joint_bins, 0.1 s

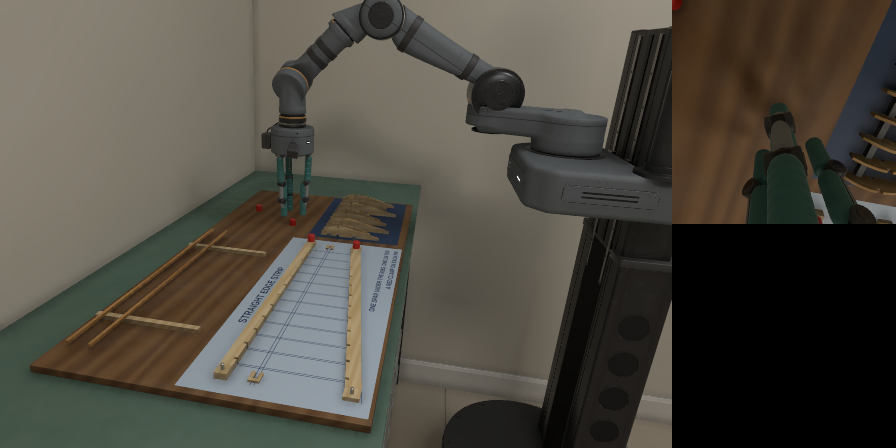R joints 18 -22 53 82 -14 53 20, 647 -17 855, -1 0 -100, -50 -86 0, 38. Torso joints 771. Base. Camera 332 1069 1224, 17 -92 -34, -98 -20 4

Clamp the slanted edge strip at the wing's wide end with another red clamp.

128 128 128 128 128 128 128 75 128 128 128 128
